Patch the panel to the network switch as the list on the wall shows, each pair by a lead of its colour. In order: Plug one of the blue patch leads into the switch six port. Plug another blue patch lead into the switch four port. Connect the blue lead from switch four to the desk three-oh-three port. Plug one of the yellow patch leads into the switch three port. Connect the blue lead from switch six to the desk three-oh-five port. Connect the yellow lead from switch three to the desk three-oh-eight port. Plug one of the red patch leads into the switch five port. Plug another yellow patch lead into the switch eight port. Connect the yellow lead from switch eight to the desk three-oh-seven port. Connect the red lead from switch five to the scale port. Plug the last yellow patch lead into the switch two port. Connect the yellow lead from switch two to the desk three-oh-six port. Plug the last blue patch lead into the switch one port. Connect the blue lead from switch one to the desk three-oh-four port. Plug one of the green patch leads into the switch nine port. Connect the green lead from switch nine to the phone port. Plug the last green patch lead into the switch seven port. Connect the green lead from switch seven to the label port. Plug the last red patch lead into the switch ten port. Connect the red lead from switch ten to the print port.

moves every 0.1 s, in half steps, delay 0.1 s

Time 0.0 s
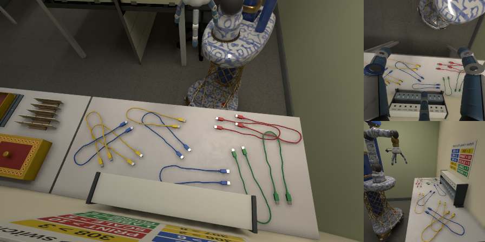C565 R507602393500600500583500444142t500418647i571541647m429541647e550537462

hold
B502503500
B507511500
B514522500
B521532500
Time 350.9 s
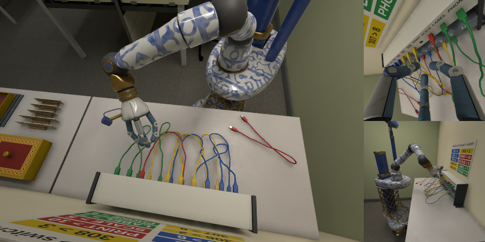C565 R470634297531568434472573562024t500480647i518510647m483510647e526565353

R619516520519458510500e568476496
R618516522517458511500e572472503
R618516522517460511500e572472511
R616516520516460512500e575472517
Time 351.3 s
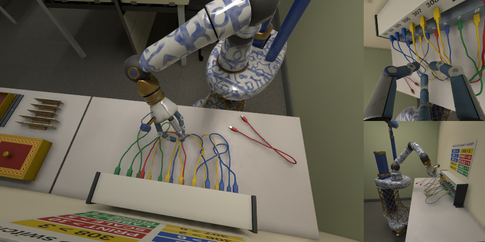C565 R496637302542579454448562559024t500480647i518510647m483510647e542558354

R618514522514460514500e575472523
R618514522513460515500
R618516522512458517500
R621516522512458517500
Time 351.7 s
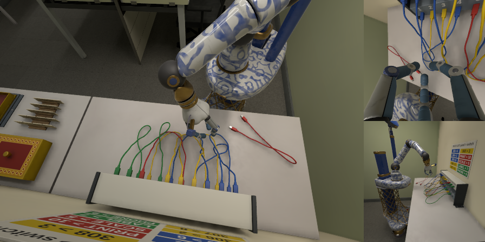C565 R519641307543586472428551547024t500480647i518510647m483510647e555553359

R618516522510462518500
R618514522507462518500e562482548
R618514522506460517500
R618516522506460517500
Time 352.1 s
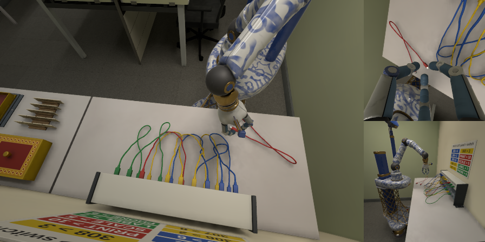C565 R546644312536593490410537525024t500480647i518510647m483510647e569548370

R618516522503462517500
R618516522502462518500
R616524520500462517500e550504534
R612534516499462516500
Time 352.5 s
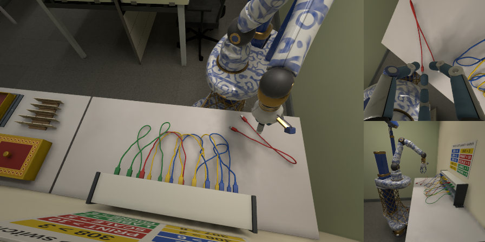C565 R572648317523597501403523497024t500480647i518510647m483510647e579545381

R599546509497464511500
R588556507497466509500
R576566501497470509500
R571574496497472506500
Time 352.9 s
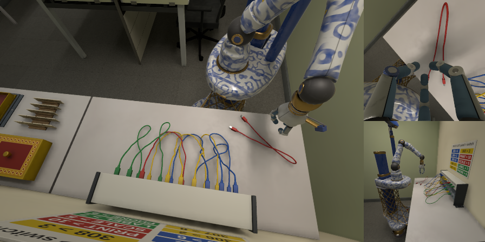C565 R593660319512599505405513470024t500480647i518510647m483510647e592550382

R562578493497474503500e553548471
R555582489497474500500e549552466
R545582482497472500500
R531574474497472500500
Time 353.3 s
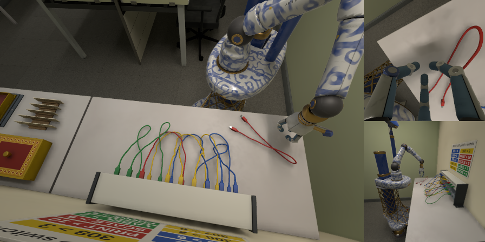C565 R606678317508600506413510451024t500480647i518510647m483510647e604561376

R505550460499476499500
R481526451500480497500
R465510447501484496500
R461502448501484496500
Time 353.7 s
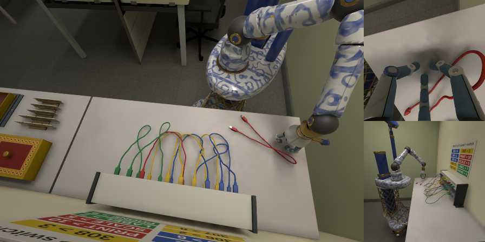C565 R606688308507599508424510436024t500480647i518510647m483510647e606570366

R459498450501484496500
R459500453503486497500e479522461
R459500450501486499500
R459500450501486499500
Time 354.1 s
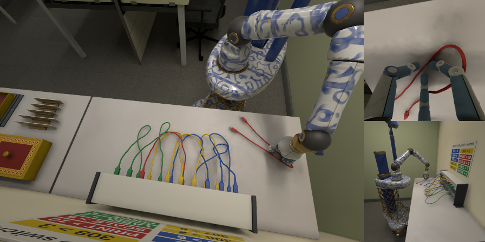C565 R596688296508599511433514427024t500480647i518510647m483510647e600576353

R461500451503486497500
R461498451503484497500
R459488456504478496500
R458476465508472494500
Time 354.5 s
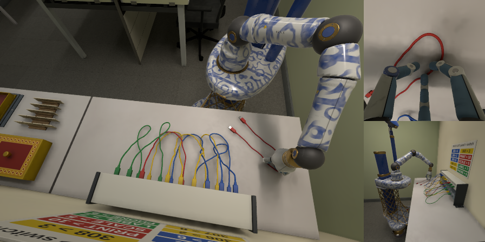C565 R588687287509599514442517420024t500480647i518510647m483510647e594580346

R467456496515464493500
R478434523521456490500e476488493
R487426537522456491500
R491432538523460494500
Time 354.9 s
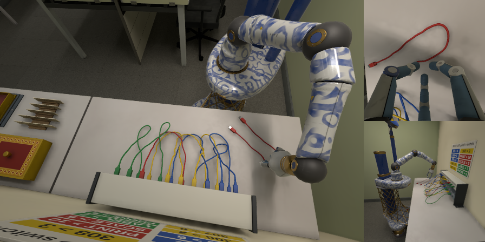C565 R582676288509595529469530410024t500480647i518510647m483510647e587581342

R495448531520468497500
R499466521514480500500
R500482511508490500500
hold
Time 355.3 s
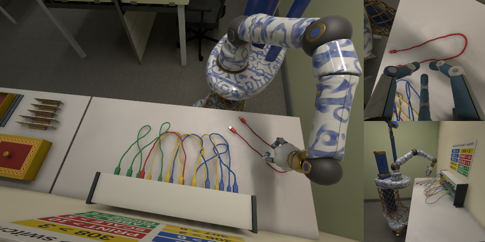C565 R581666294504591541489542410024t500480647i518510647m483510647e585578343

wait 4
R501500501
hold
hold
hold
R495500517507488498500
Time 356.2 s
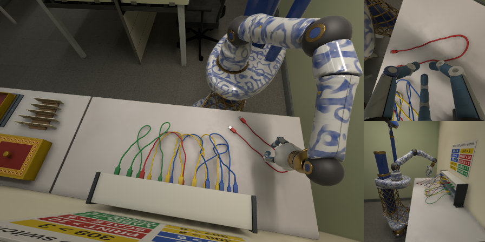C565 R581666294504590542489543410024t500480647i518510647m483510647e585578343

R491500538516476498500
R487502557524466501500
R484504568530456504500
R482510580531452505500
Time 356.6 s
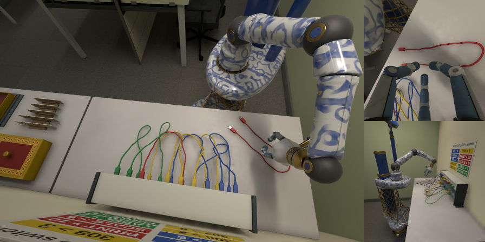C565 R579666302497585552504552415024t500480647i518510647m483510647e586578343

R481518587531452508500
R480532581527458509500e543512519
R483546570523464511500
R485558547516474510500
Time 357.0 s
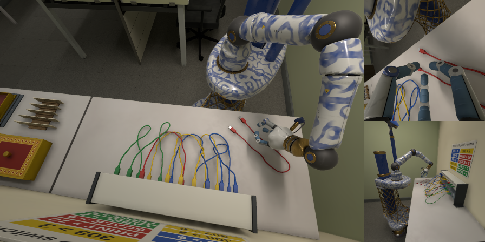C565 R574670320473572564528570434024t500480647i518510647m483510647e593578347

R488560527509484505500
R490550516506490503500
R496532510
R499514504501498501500
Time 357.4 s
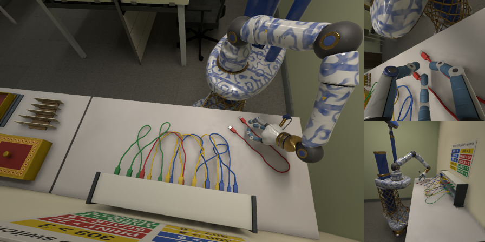C565 R571682328460564565533577445024t500480647i518510647m483510647e598585346

hold
hold
hold
R493504516499500499500
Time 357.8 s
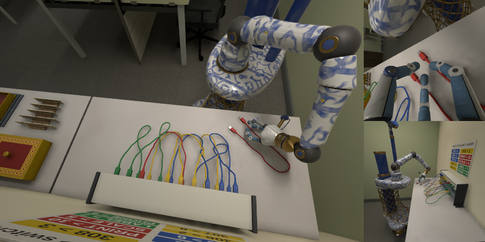C565 R571683328459564566533577446024t500480647i518510647m483510647e599587346

R488508530
R485510536
R484512534499500499500
R485514527
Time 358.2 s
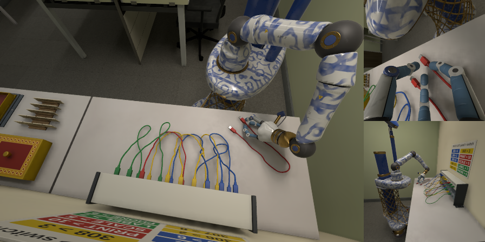C565 R568686335460564565534577445024t500480647i518510647m483510647e599583348

R490516516
R496516507e508510500
R497514506
R499510504
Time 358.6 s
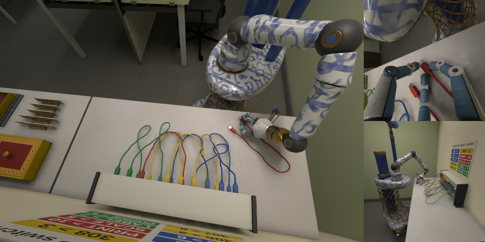C565 R566688338460565565534576445023t500480647i517509646m483509646e600584348

Ri500503501
Rt500505500i497502501m503501501
hold
Rt500505500i497502501m504502501
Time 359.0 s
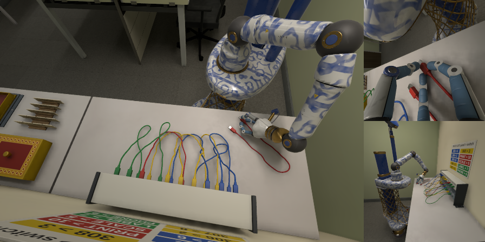C565 R566689338460565565534576445017t500483647i515505645m485505645e600585348

Rt500505500i501504501m500504501
Rt500505500i501504501
Rt500505500
Rt500505500
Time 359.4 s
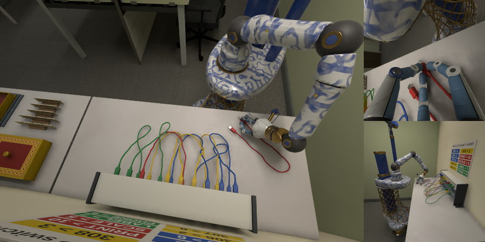C565 R566689338460565565534576445012t500489647i515505645m486505646e600585348

Rt500503498i496501499m504501499
Rt500506496i492498497m509498496
Rt500509494i488496494m513495494
R500498500m512496494
R500490500i489497495
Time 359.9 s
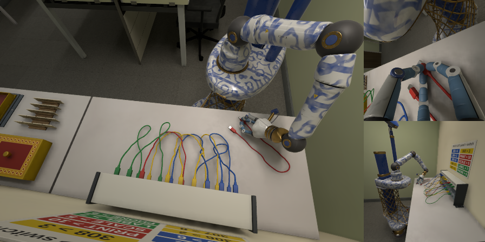C565 R566689338460565565534576445009t500491646i514505645m487504645e600585348

R500480500t500506497
R500472500m512496494
R500472500t500504498i488496494
R500478500
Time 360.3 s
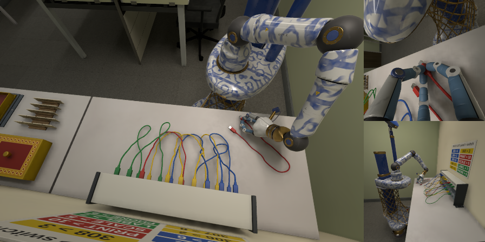C565 R566685338460565565534576445007t500493645i514505645m487505645e599582349

R500486500
hold
hold
hold
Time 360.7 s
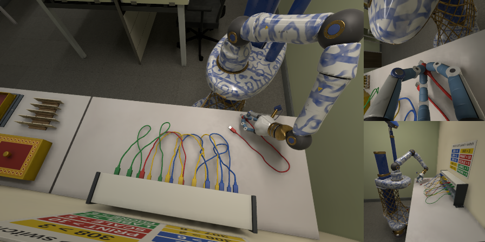C565 R566682338460565565534576445007t500493645i513505645m487505645e599579350

R499478501500486500500t500508496i483494491m517493491
R497454500501474499500t500509495i482493489m518493489
R489440497505470491500i481493489m519493489
R473432493511470483500
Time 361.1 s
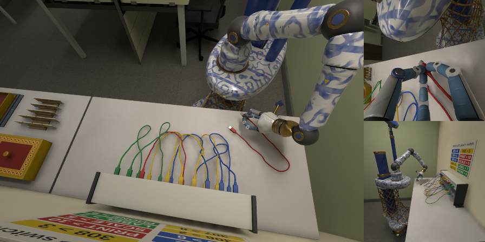C565 R565676338453565560542576450006t500494644i513505645m488505645e599575354

R459418491515468476500e458438529
R450408488518466473500t500507496
R449404487518464470500
R446404487519462468500
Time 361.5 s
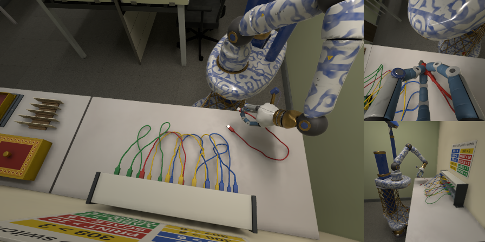C565 R556657336452568555567569472006t500494644i513505645m488505645e590561361

R446402487521462470500i481494489
R445404486519462471500
R445404486519460471500m520494488
R443404487519458471500
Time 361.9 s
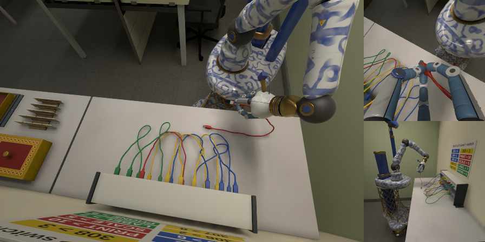C565 R542633332454573550587549508006t500494644i513505645m488505645e572547372

R436410489518458473500e462478533
R428418489518456476500
R416432492518456478500t500506497
R405448498517456480500
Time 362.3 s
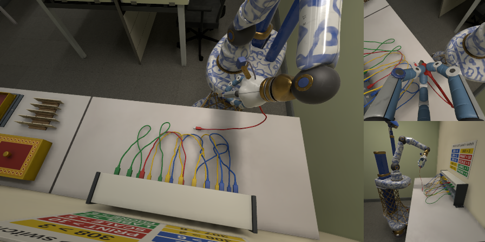C565 R529616330454577545587530538006t500494644i513505645m488505645e565543378

R395472502515458484500i480494489
R393496508510462490500
R394518509507468496500
R397536515504472498500m521494488
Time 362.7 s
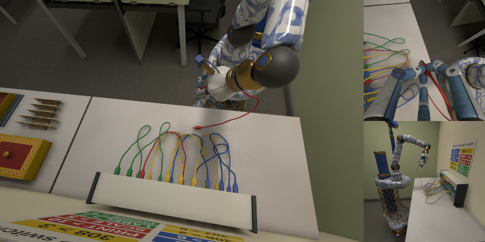C565 R503613331450578538573514567006t500494644i513505645m488505645e557541382

R403548515501478501500
R407554516499480504500
R407560516499482504500
R408562517497482503500
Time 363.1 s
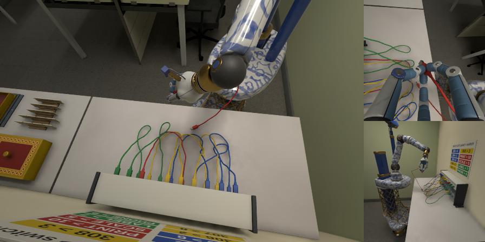C565 R484623334445577531563514576006t500494644i513505645m488505645e554541381

R408560517497482503500e485512472
R408558517497482503500i480494488
R407560516497482503500t500505497
R408560517496482504500m522495487
